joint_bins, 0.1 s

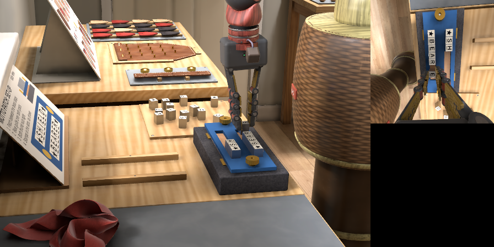R joints -41 17 38 104 2 25 119, 367 297 83, -6 -3 -100, 98 16 -6, 18. Torso joints 261. Camera 527 1555 555, -2 -93 -36, -100 2 1

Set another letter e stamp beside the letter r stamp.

128 128 129 128 128 127 128 24 128
